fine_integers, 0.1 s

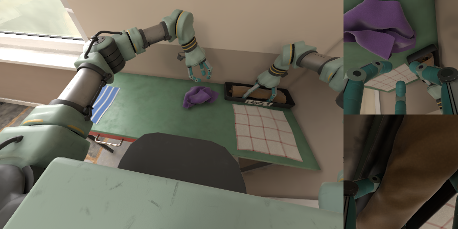R 635 -382 760, 4 0 -100, -100 2 -4, 103, tips 0 -33 147, 63 37 147, -63 37 147. L 586 -61 879, 0 -52 -85, 100 0 0, 33, tips 0 25 146, 21 -12 147, -21 -12 147. Base. Head 10 56. Camera 97 11 1243, 55 10 -83, 17 -99 0
63521,-38153,76019,-21762,22313,-395,10348,0,-3322,14679,6291,3670,14665,-6310,3703,14701,58643,-6112,87913,19101,19098,-5437,3285,0,2469,14645,2119,-1203,14668,-2093,-1220,14658,0,0,0,1727,9759

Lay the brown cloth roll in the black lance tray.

63576,-38174,76330,-21757,22316,-380,10250,0,-3156,14646,6290,3614,14673,-6316,3658,14710,58643,-6112,87919,19100,19097,-5436,3333,0,2545,14674,2170,-1239,14682,-2164,-1273,14672,17,-10,-2,1724,9758
